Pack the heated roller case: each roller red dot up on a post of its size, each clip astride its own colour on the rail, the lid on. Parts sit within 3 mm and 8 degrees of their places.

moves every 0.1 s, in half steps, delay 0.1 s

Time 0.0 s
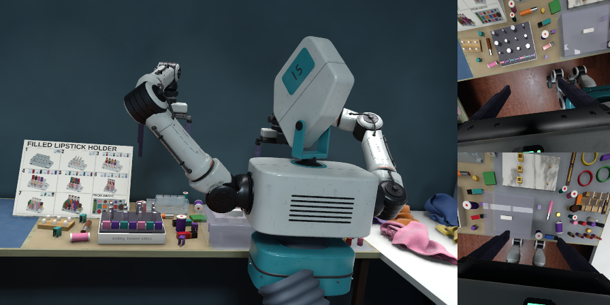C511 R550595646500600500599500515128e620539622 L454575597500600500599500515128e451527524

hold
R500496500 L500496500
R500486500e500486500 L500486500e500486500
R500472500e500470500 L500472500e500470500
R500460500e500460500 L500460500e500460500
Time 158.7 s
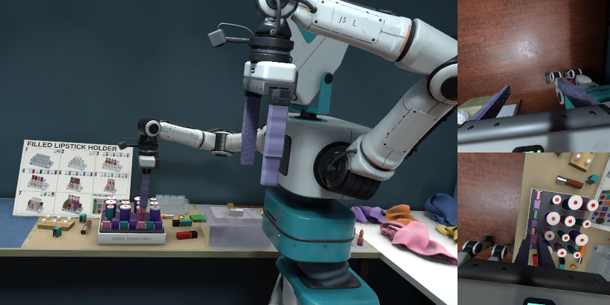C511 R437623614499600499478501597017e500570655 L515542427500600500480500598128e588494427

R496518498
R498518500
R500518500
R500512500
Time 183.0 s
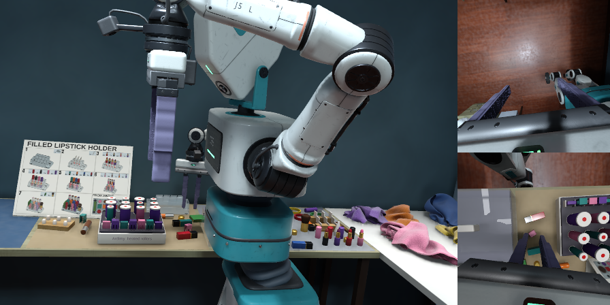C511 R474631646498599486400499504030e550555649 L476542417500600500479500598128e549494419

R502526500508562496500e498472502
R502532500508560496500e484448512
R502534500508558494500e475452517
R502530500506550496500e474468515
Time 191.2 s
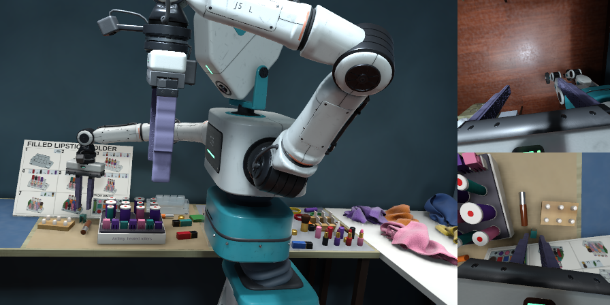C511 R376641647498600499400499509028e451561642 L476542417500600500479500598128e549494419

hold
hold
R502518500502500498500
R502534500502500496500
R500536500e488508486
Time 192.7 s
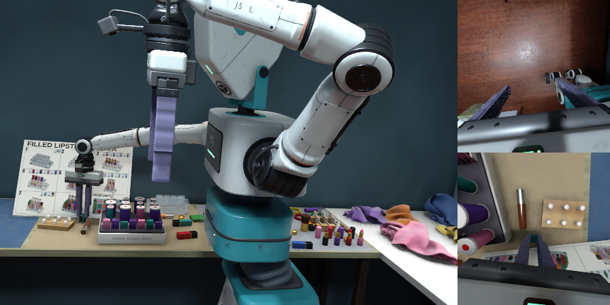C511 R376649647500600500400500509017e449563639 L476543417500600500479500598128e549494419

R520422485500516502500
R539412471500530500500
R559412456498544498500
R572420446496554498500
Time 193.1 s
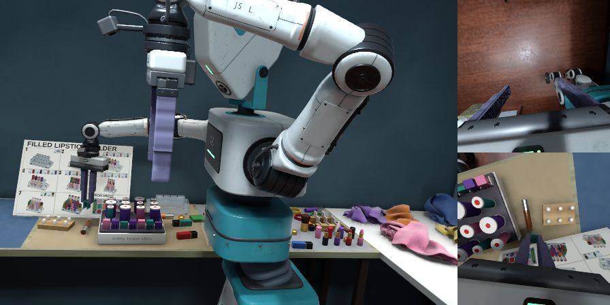C511 R382631643497600501403497525017e457557648 L476543417500600500479500598128e549494419

R576426442496558498500
R578436440496558496500
R580460436496560496500
R582486434496564498500
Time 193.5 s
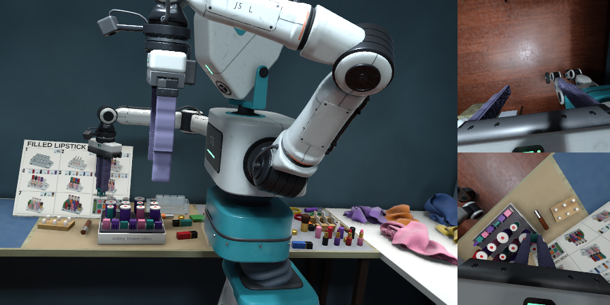C511 R399616630497600500423498564017e469552656 L476542417500600500479500598128e549494419

R584504434496564498500
R580516436496562496500
R568534446498554496500
R551550457498542498500
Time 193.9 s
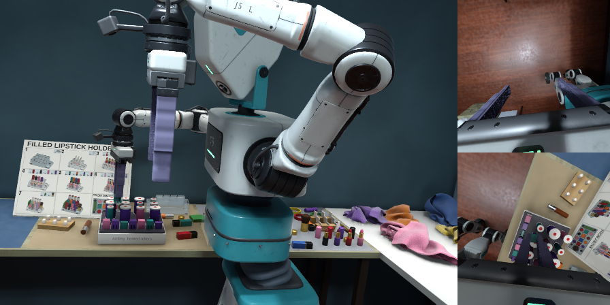C511 R416618616498600500461499592017e478551660 L476542417500600500479500598128e549494419

R533546473498526498500
R516532486498514500500
R508528492
R502528498
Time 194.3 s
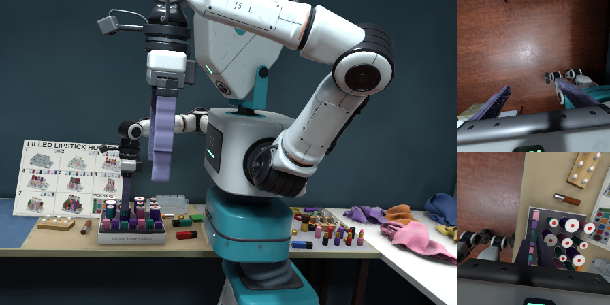C511 R423627611498600500478500598017e480552661 L476542417500600500479500598128e549494419

R498518500
R500506500
hold
hold
hold
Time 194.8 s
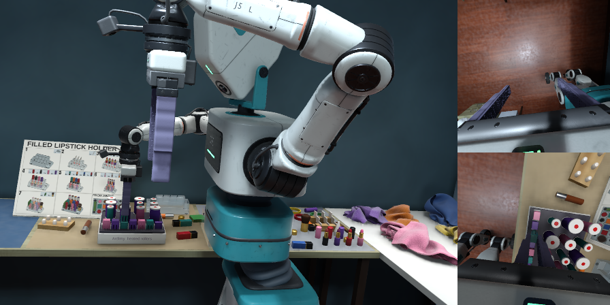C511 R423630611498600499478500598017e480552660 L476542417500600500479500598128e549494419

R500500500500500496500
R500502500
R500514500500500496500
R502526500
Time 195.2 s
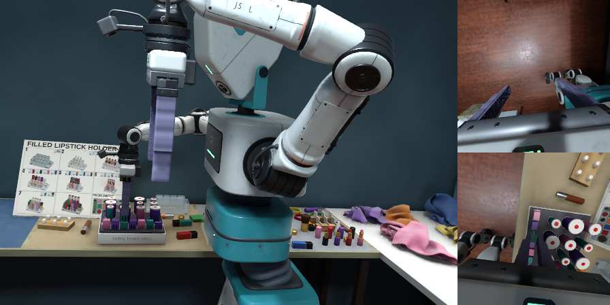C511 R423630611500600499478501598017e479552660 L476542417500600500479500598128e549494419

R500530500
R500530500500500502510
R500520500500500502508
R502510500
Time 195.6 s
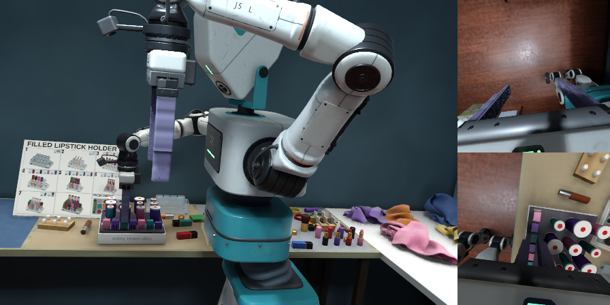C511 R423637611500600500478501597017e478553660 L476542417500600500479500598128e549494419

R500504500
hold
hold
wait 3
R500478500
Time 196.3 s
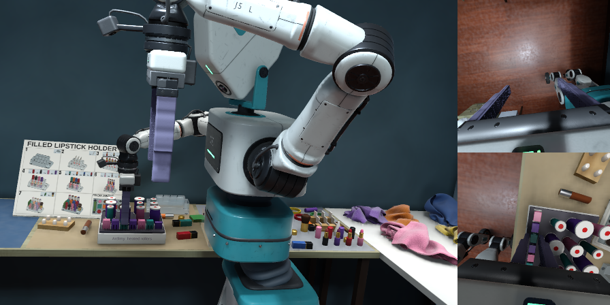C511 R423638611500600499478501597025e478553660 L476542417500600500479500598128e549494419

R502454502
R508432506500504500500
R514424516500512500500
R529442539500530500500
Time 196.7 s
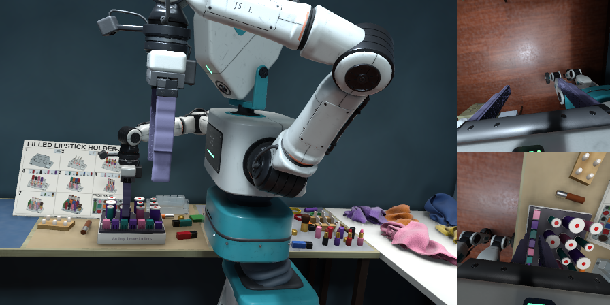C511 R424628611500600499479501598025e480552661 L476543417500600500479500598128e549494419

R544470561500548500500e578488518
R552488570500556500500e590492517
R554498570498556500500e590494509
R550506569498554500500
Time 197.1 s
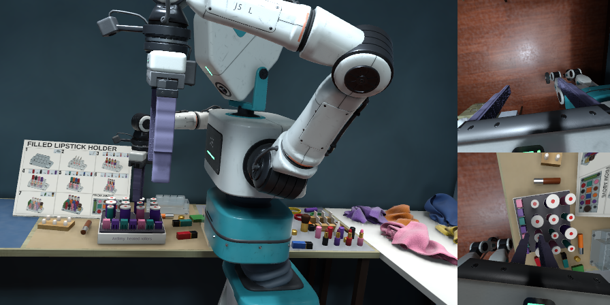C511 R432620623499600500511501599025e496549664 L476543417500600500479500598128e549495419

R548512567500552500500
R544514559500546498500
R535514547500536498500
R523512533500524500500
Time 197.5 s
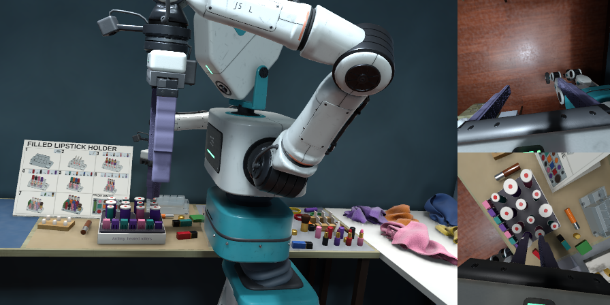C511 R443622638499600499549502587025e514547664 L476543417500600500479500598128e549494419

R513508518502514500500
R506504508502506500500
R500500502500502500500
hold
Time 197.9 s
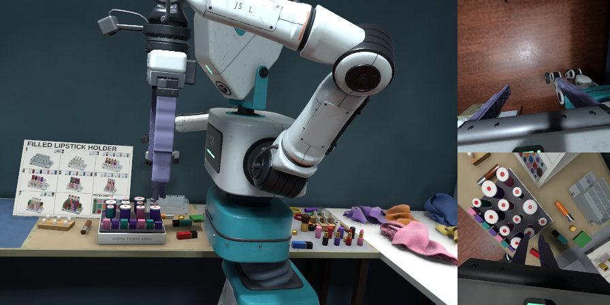C511 R446624643498600499560502580025e519546663 L476542417500600500479500598128e549494419

R500500500
hold
B499500494
B499500484
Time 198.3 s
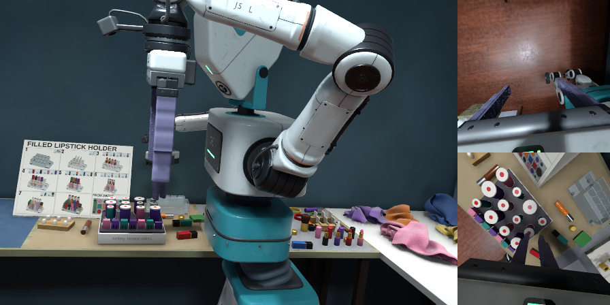C511 R447624643498600499560502580025e519546663 L476542417500600500479500598128e549494419

B500500473
R500500502 L498500502 B501500463
R500500502 B500500454
B500500445
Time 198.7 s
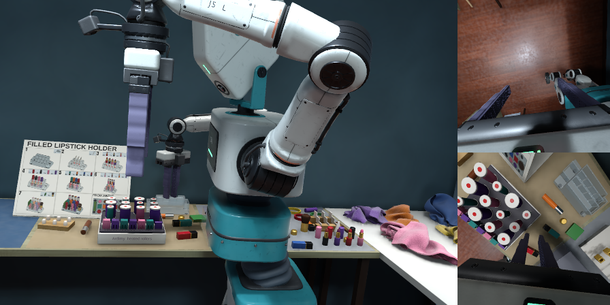C511 R458624650498600499567502574025e530546663 L465543423500600500488500599128e540494418

R502500500 B500500438
R502500500 B500500432
L498500500 B500500428
B500500425
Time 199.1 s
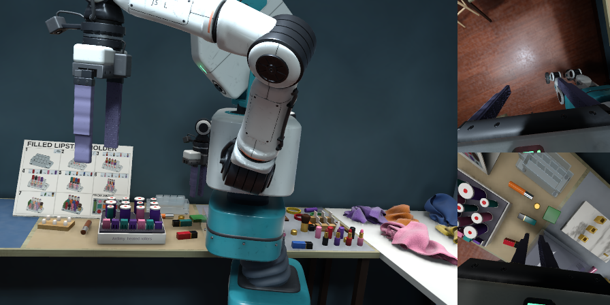C511 R483623662498600500580502559025e555546661 L445543438500600500508500600128e519494418

B500500423
B500500424
B500500427
B500500430
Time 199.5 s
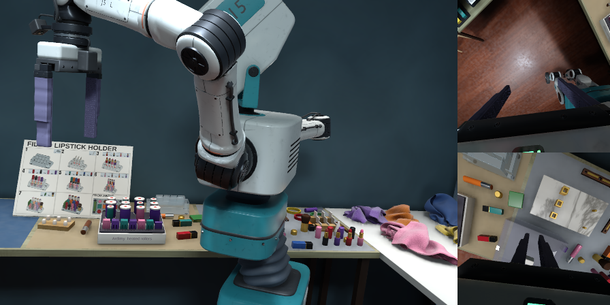C511 R515624669498600500592502539025e585546651 L426542461500600500531500595128e492494424

B500500435
B500500442
B500500450
B500500459
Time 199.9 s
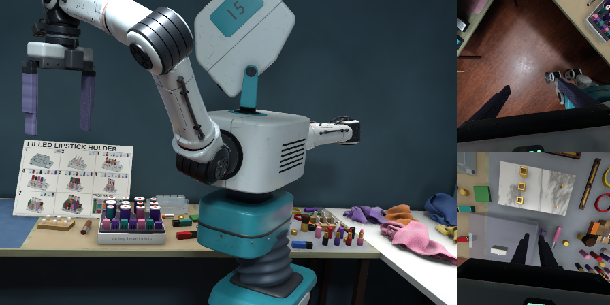C511 R543624670498600500598502520025e608546637 L414542482500600500549500587128e471494434

B500500469
R498500500 L500500498 B500500479
B500500490
R498500500 L500500498
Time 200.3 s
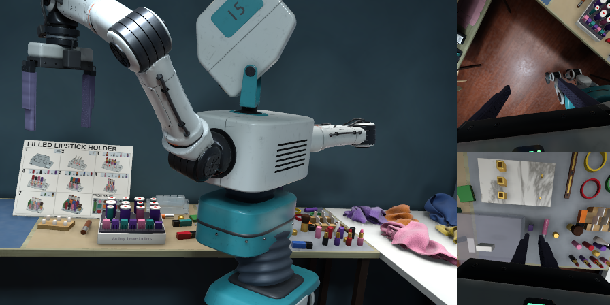C511 R554624668498600501599502512025e619546629 L410542492500600500556500583128e462494440

hold
hold
hold
R488522502497498518500
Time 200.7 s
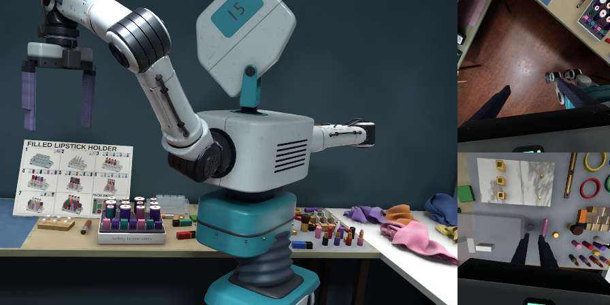C511 R554624668498600501599502512025e619546629 L410542492500600500556500583128e462494440

R476542503497498534500
R480540503497498524500
R488526502
R494514502500500502500
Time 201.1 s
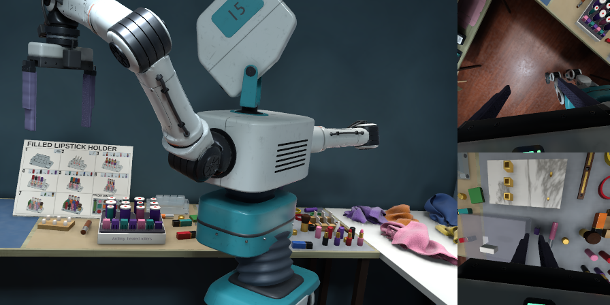C511 R550631668482598498598518513025e621547626 L411542492500600500556500583128e461494440

hold
hold
hold
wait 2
R502502498500500498500
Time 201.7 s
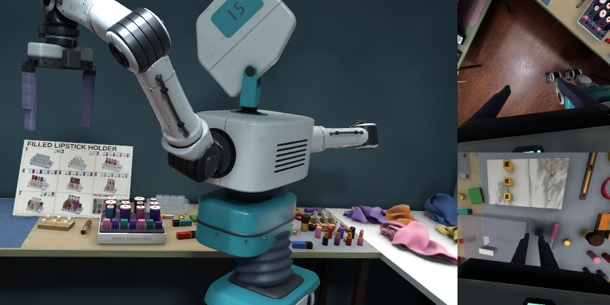C511 R550632669482598498597518513025e620547626 L410542492500600500556500583128e461494440

R502510498500500496500
R502528498
R500546500
R500554500e492506516
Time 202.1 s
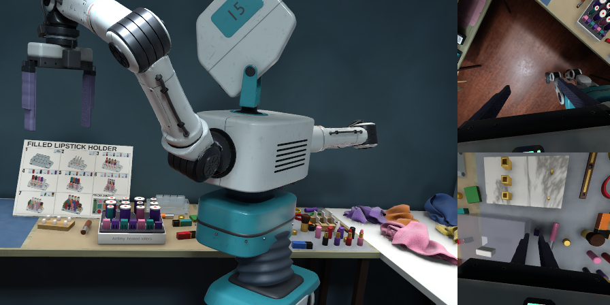C511 R550635668484599498598517513025e620546628 L410542492500600500556500583128e462494440

R502552500e490510516
R500544500
R500534500500500500475
R500520500
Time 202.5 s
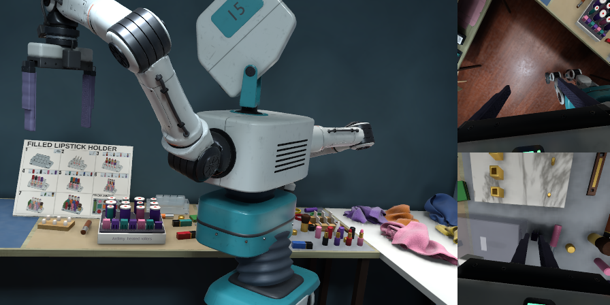C511 R550646668484599498598517513025e617548631 L410543492500600500556500583128e462494440

R502512500
hold
R500502500
hold
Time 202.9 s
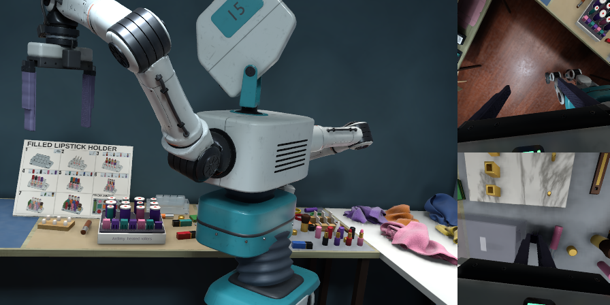C511 R550649668484599498598516513018e617548632 L410542492500600500556500583128e462494440

hold
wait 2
R498478500500500502500
R498450500498500504500
R500418498e521500467
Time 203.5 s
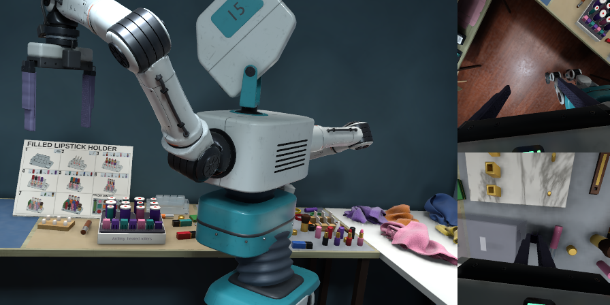C511 R550647668483599498598517513017e617547632 L410542492500600500556500583128e462494440

R496400496500496500500
R472406483500486500500
R443422470500472500500
R419448458500460496500
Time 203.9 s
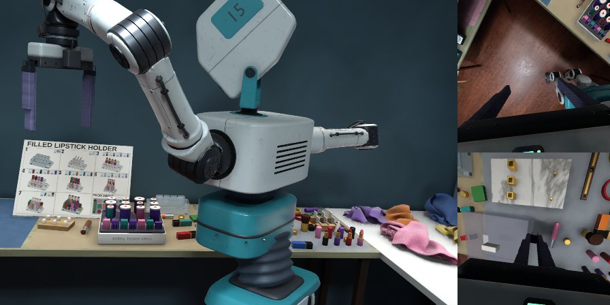C511 R548628667482598497597518517017e620547626 L410542492500600500556500583128e462495440

R403470449502452492500
R397478447506450488500
R397480447508450486500
R397482449510450486500
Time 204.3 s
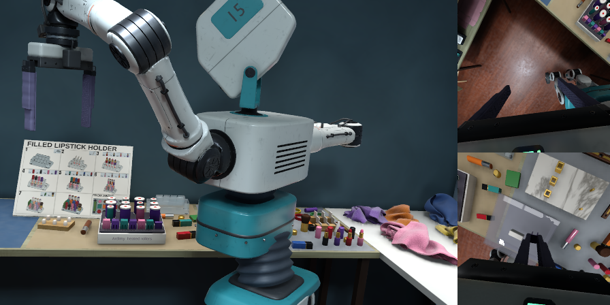C511 R528619656490599495586511550017e608548642 L410542492500600500556500583128e462495440

R397486449510450490500e368514584
R395494449506452496500e366504564
R393500449502450498500
R393504447502450500500
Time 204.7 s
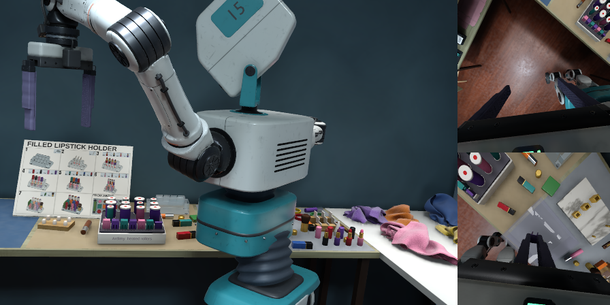C511 R505616645499600500562501579017e579551661 L410542492500600500556500583128e462494440

R392506445500450502500
R393510447500450502500
R393514449500450502500
R393520447500450504500e384504483
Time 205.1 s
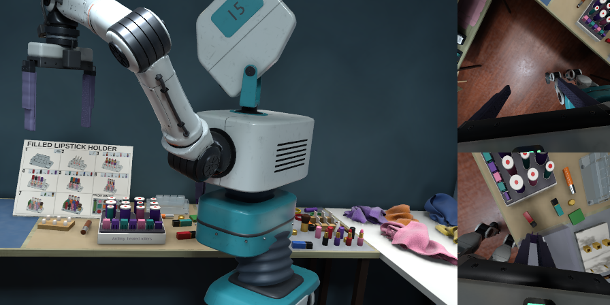C511 R481617633500600501527499596017e549554665 L410542492500600500556500583128e462494440

R397524449500452504500
R409522457502458502500
R425520464500464502500
R449516475500476502500
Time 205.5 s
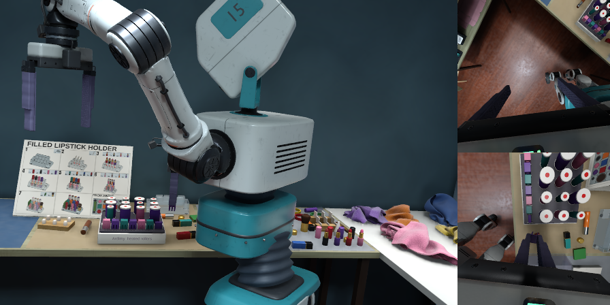C511 R459622622499600501491499600017e524555659 L410542492500600500556500583128e462494440

R468512487500486502500
R484518496
R496526500
R502518500
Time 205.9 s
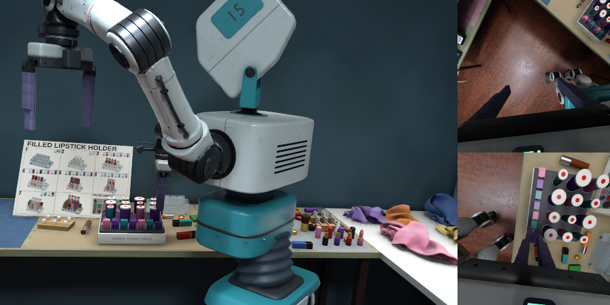C511 R451625618499600501478499598017e516557656 L410542492500600500556500583128e462494440

hold
R500500500
hold
hold
R498508498500498498500
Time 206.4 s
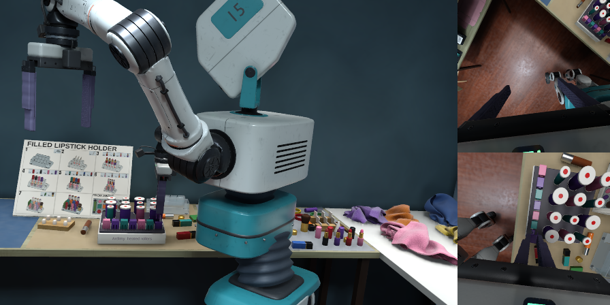C511 R451628618498600500478499598017e517559656 L410542492500600500556500583128e462495440

R498518498
R498526498
R500528498
R500534498498500500500
